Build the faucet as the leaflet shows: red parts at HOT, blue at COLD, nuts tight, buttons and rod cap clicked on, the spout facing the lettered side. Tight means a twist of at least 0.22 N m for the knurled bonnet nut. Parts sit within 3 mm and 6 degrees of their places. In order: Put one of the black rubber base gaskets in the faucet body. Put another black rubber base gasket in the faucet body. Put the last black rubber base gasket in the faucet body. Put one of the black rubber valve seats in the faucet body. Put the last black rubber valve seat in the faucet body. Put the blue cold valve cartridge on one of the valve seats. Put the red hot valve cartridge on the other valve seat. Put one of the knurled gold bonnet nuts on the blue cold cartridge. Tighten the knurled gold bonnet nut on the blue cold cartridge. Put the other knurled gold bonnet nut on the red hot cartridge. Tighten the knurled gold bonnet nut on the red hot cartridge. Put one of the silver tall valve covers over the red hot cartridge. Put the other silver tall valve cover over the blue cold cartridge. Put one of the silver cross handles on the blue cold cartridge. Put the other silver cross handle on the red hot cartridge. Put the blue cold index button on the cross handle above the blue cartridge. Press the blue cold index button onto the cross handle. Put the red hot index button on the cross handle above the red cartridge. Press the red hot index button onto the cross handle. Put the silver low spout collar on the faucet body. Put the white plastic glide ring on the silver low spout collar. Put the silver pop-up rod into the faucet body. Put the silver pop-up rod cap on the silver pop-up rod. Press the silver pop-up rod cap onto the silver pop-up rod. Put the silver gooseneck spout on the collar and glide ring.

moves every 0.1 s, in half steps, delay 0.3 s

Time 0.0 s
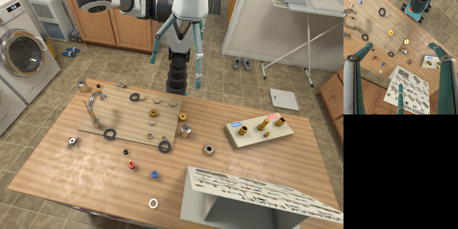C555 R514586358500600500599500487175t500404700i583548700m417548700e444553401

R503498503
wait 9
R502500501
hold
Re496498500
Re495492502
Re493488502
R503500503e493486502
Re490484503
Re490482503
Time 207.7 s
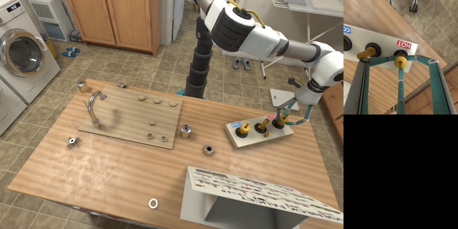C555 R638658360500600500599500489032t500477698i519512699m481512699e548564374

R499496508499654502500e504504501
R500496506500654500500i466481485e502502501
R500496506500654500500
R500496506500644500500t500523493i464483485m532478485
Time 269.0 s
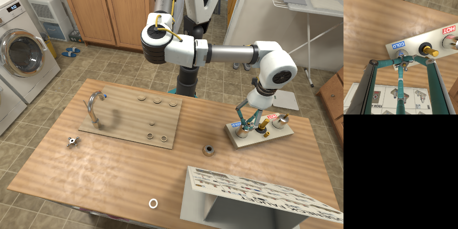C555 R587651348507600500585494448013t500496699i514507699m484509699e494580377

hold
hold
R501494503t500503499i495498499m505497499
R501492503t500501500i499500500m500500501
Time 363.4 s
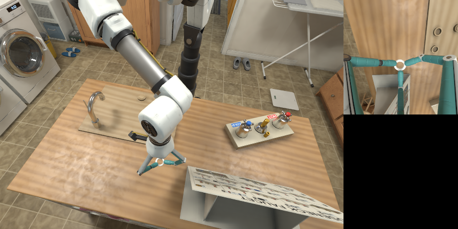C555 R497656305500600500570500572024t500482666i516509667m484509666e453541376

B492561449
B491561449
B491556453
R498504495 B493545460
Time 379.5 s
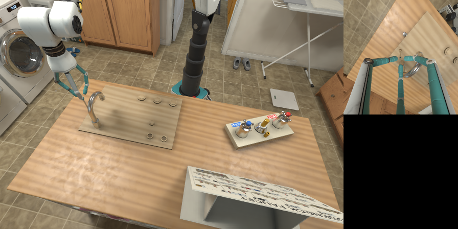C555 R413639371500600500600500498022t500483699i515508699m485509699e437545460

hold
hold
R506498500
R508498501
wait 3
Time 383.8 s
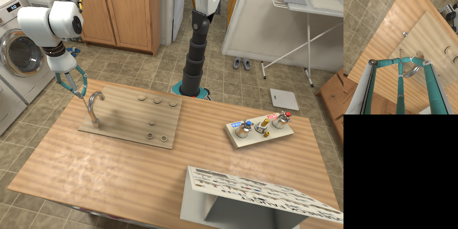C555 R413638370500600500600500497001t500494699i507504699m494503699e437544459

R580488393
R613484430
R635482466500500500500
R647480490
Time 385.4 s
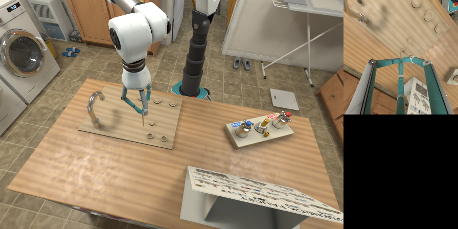C555 R483628344501600500600499497001t500494699i507505699m495504699e450548432

R651480502
R651480502
R653480503501500498500
R653480503
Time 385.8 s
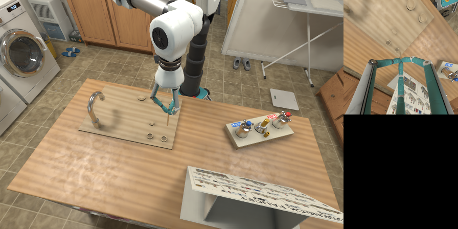C555 R507626344502600500600498497001t500494699i507505699m495504699e456551423

R650482504
R650480504499500497500
R650480504
R651480502e601520443
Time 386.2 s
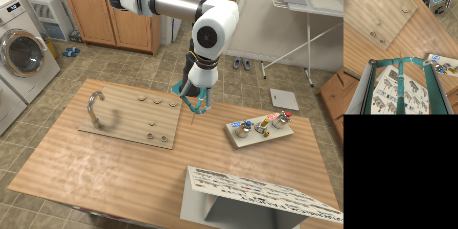C555 R532623344503600500600497497001t500494699i507505699m495504699e467556412

R651480502t500506498m510495496
R651480502
R651480502499500497500
R650480504
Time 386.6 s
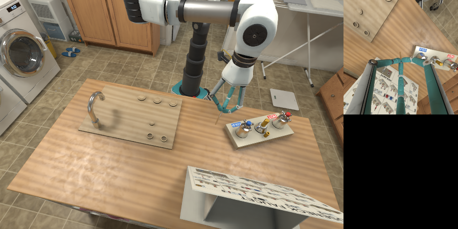C555 R556620343504600500600496497001t500494699i507505699m495504699e482561402

R650480504
R650480504
R649484504
R642500505e630498490
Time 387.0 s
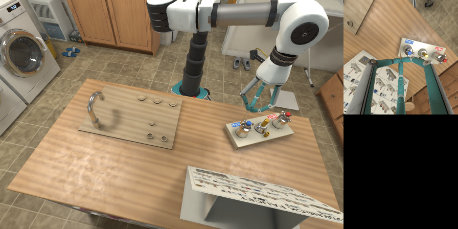C555 R580618343504600500600496497001t500494699i507505699m495503699e502563394

R627518504
R592548505499500497500
R556570504
R525580503
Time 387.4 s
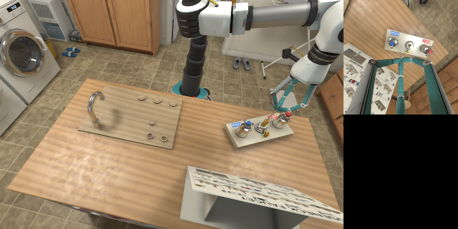C555 R604616343505600500600495497001t500494699i507505699m495503699e524563390

R507572503
R501548503
R500526504498500499500
R499508504
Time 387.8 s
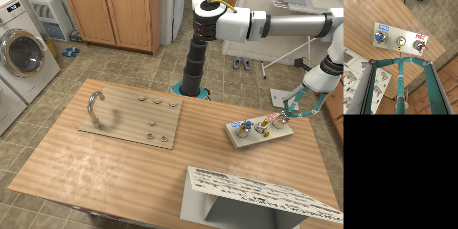C555 R617626343505600500600495497001t500494699i507505699m495503699e534566391

R499502504
hold
hold
R500498504
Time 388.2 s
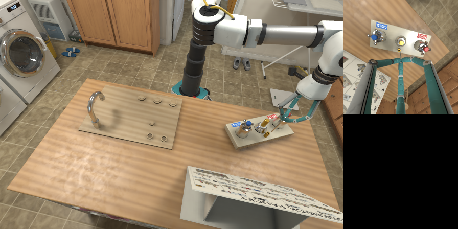C555 R617632343506600500600494497001t500494699i507505699m495503699e534569391

R500498504
hold
hold
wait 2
R498496506
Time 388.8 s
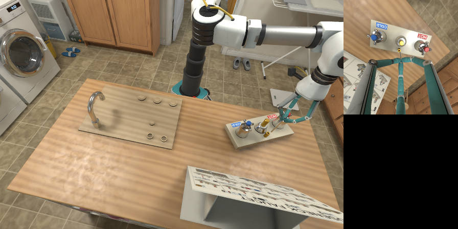C555 R617633343506600499600494497001t500494699i507505699m495503699e534569391

R496496505
hold
hold
R499496504
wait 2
R495504507
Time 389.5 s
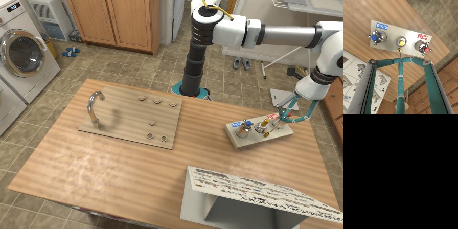C555 R616633343506600499600494497001t500494699i507505699m495503699e533569391

R493512508
R493512508
R496508505
hold
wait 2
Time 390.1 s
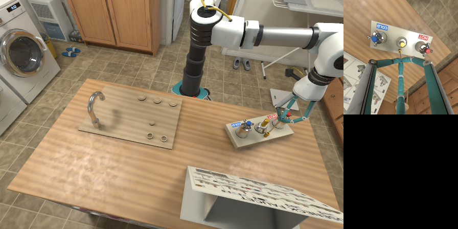C555 R616634344506600499600494497001t500494699i507505699m495503699e532570391

R499498504
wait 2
R499500502
R499504502
R499514502
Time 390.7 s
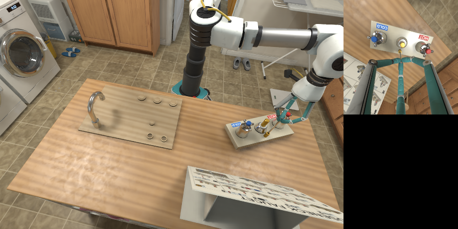C555 R615635344506600499600494497001t500494699i507505699m495503699e532571391

R499522502
R501534503t501506498i488493494m509495496
R502538501
R502530501
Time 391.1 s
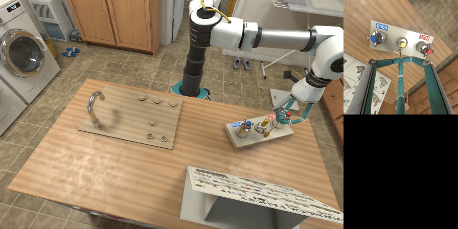C555 R615636343506600499600494497001t500494699i507505699m495503699e532571391

R501516503
hold
hold
hold
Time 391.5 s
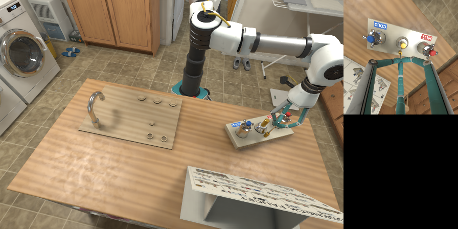C555 R616642343506600500600494497001t500494699i507504699m494503699e532573391

hold
Rt500503499i494497498m505498498
Rt500499500i500500501m500500501
Ri501500500m499500500
Rt500498500i501501500m499501500
Rt500498500i502501499m498501499
Rt500497500m498502500
Rt500494500i505502500m495503500
Ri503502500
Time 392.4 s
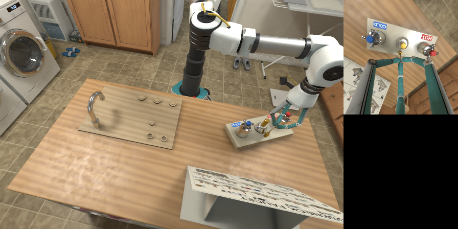C555 R616643343506600499600494497005t500491699i509505699m492504699e532574391

hold
Ri501500500m498501500
hold
R499494502
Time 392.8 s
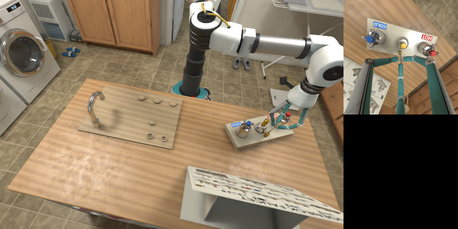C555 R616643343506600499600494497016t500486699i512507699m488507699e532574391

hold
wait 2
R500496504
hold
hold
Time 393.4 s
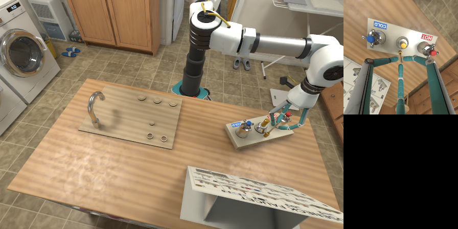C555 R616642343506600499600494497017t500485699i513507699m487508699e532574391

R493472506t500493500i506504500m495503500
R481448510
R445436520e442472495
R409444531499502502500e404474499
R375460540e371476506
R362472546502504501500
R357480548502504501500
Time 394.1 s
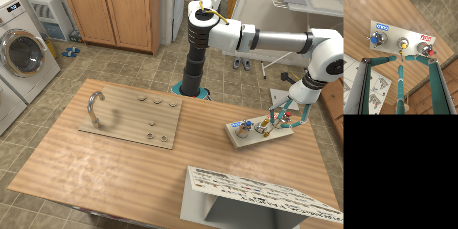C555 R613637344506600499600494497030t500478699i519511699m482510699e529572391

R357482548
R357482548501504503500
R357480548
R357482550503504503500
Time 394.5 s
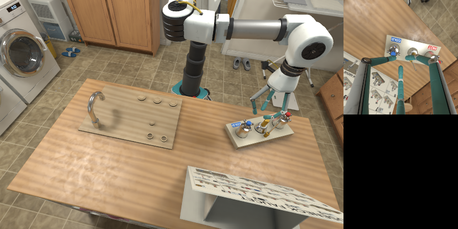C555 R593632350505600499600494495031t500478699i519511699m482511699e507568393

R357482550
R357482548501504503500
R357482548
R357482548501504503500
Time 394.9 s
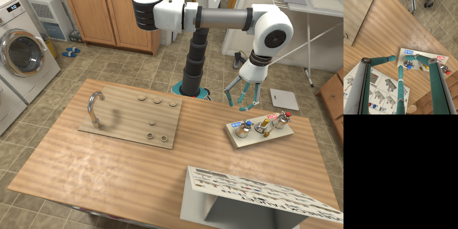C555 R570629357505600498600495493031t500478699i519511699m482511699e485563401

R357482548
R357482548502504501500e405456603
R357482548502504501500
R357482548502504501500
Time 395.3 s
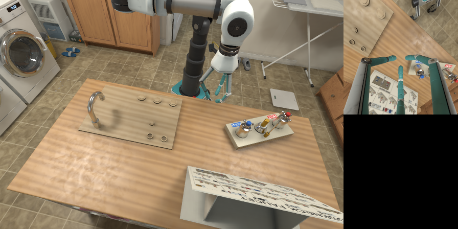C555 R546627365504600498600496491031t500478699i519511699m482511699e465555414

R357482548
R357482548501504503500e435468619
R357482548e443472622
R358486546501504503500e454476615
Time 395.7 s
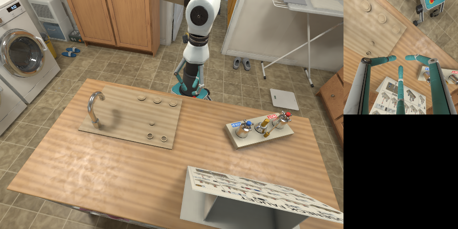C555 R524624372504600499599496489031t500478699i519511699m482511699e450548432

R357488544e461480613
R356494541501504503500e467488607
R355500537
R354506534501504503500
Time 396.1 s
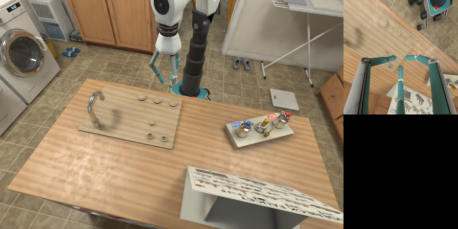C555 R500622379503600499599497487031t500478699i519511699m482511699e440543451

R354512528
R354518523501504503500e491502563
R355526519e493508553
R355532515499504502500e494516538
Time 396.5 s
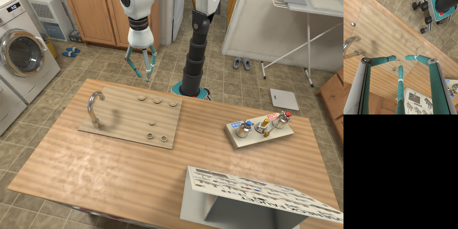C555 R477622385502600500599498485031t500478699i519511699m482511699e435540469

R356536511499504504500e495516524
R358540508499504504500e496520511
R360544508500504504500e496522499
R360544506e497528492
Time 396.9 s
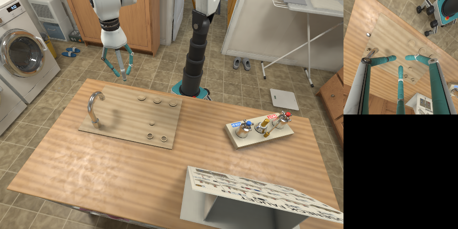C555 R453626389502600500599498484031t500478699i519511699m482511699e434541479

R360546506e497528480
R370554504499502502500e497536473
R383566504
R413580503499504504500
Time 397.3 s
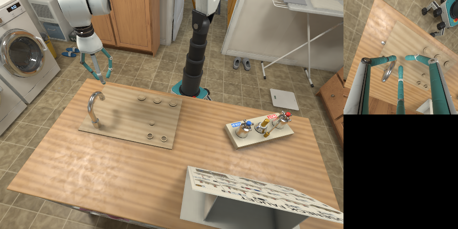C555 R430633390501600500598499481031t500478699i519511699m482511699e433544482

R444592502
R473598503
R491600501
R499588502
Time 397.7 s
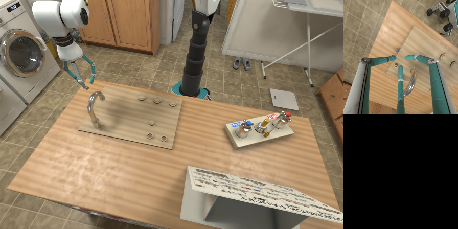C555 R410643391501600500598499480031t500478699i519511699m482511699e433549479

R502574501
R504548501
R504526501
hold
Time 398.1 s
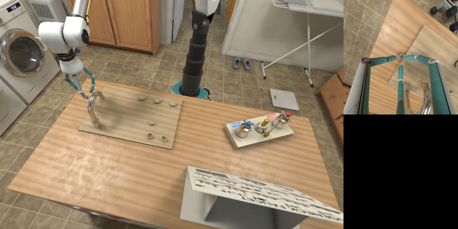C555 R406660391500600500598500479031t500478699i519511699m482511699e433556475

hold
R504498500
hold
R504498501
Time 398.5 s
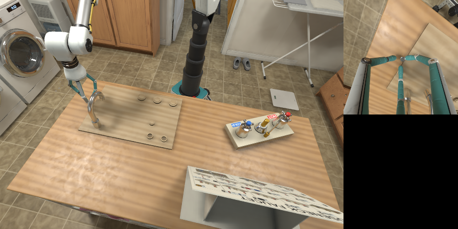C555 R406666391500600500598500479031t500478699i519511699m482511699e433558474

R504498501
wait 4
R505498498
R507498498
hold
hold
hold
R503512503
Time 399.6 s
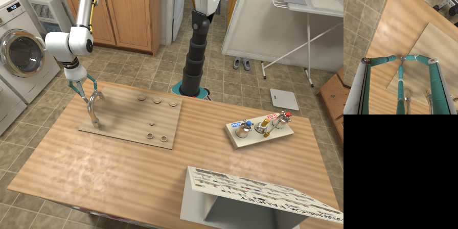C555 R406667390500600500598500479031t500478699i519511699m482511699e433558474

R505524504
R505530504e502528484
R506526502
R504516501
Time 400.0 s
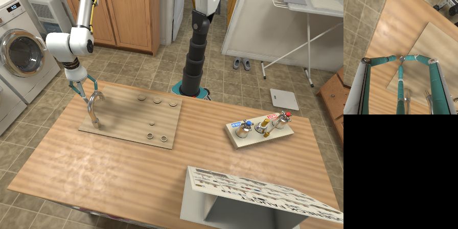C555 R406668391500600500598500479031t500478699i519511699m482511699e433558474

R504508501
hold
Ri500500501
hold
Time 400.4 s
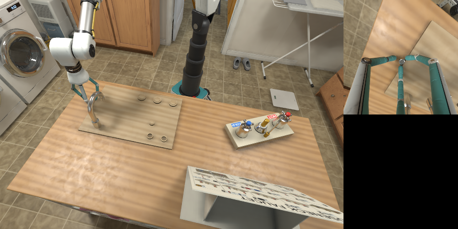C555 R407672391500600500598500479030t500478699i519511699m482511699e433561473

hold
Rt500504500i497498500m503498500
hold
Rt500504500i496498500m504498500
Rt500504500m504498500
Rt500504500i497498500
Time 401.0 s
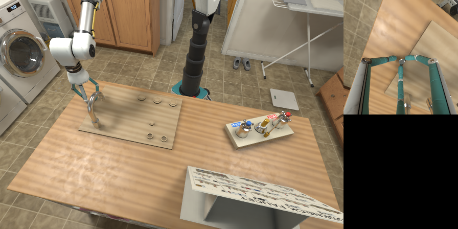C555 R407672391500600500598500479028t500480699i518511699m483510699e433561473

Rt500504500i497498500m504498500
Rt500504500i501500500m499500500
Rt500504500
Rt500504500m499501500
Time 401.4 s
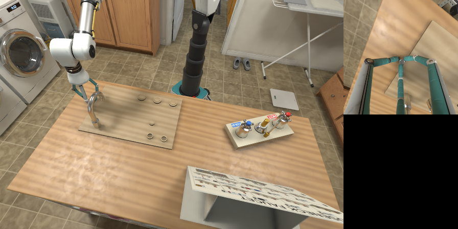C555 R407672391500600500598500479019t500486699i515509699m487508699e433561473

Rt500501499i497499499m503499499
Rt500504498i492496498m509495498
Rt500508497i487492496m513492496
Rt500509497i486492495m514492495
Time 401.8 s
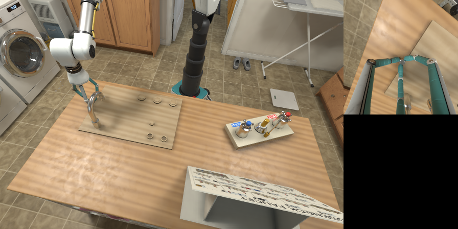C555 R406672391500600500598500479018t500490699i516509699m486508699e433561473

Rm513494495
hold
hold
R504496501
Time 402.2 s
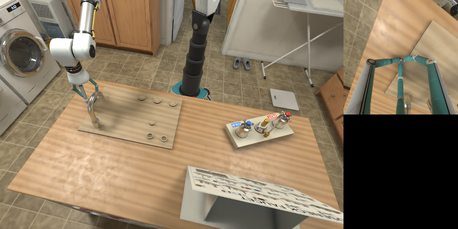C555 R407672391500600500598500479014t500491698i515508699m488506699e433561473

R504492501
R504486501
R504480501
R504468501
R504458501
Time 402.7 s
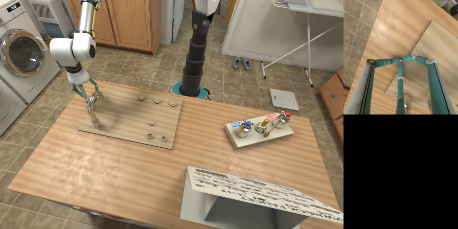C555 R407672391500600500598500479014t500491698i515508699m488506699e433561473

R504458501
R504470500
hold
R503492499m513495495
